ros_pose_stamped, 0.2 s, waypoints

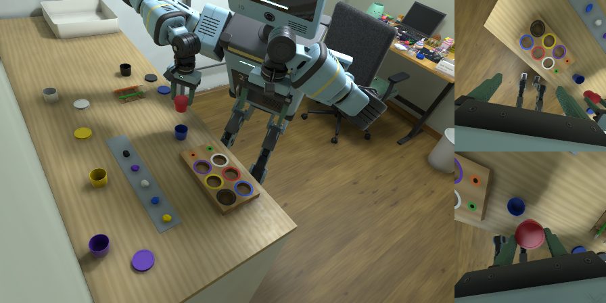R 398 -203 136, 1 -1 -100, 12 -99 1, 55. L 487 112 282, 0 0 -100, 0 -100 0, 110. Base. Camera 1192 250 791, -69 -21 -70, -43 89 16
right_pose: {position: {x: 0.3975, y: -0.2027, z: 0.1361}, orientation: {x: 0.998, y: 0.062, z: 0.003, w: 0.006}}
right_gripper: {position: 0.0555}
left_pose: {position: {x: 0.4866, y: 0.1120, z: 0.2821}, orientation: {x: 1.000, y: 0.001, z: 0.000, w: 0.001}}
left_gripper: {position: 0.1100}
base: {forward: 0.0000, left: 0.0000, turn_left: 0.000}

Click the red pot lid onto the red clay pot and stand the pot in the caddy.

right_pose: {position: {x: 0.4022, y: -0.1760, z: 0.1360}, orientation: {x: 0.998, y: 0.067, z: 0.005, w: 0.001}}
right_gripper: {position: 0.0443}
left_pose: {position: {x: 0.4865, y: 0.1120, z: 0.2817}, orientation: {x: 1.000, y: 0.001, z: 0.000, w: 0.001}}
base: {forward: -0.0001, left: 0.0000, turn_left: 0.000}
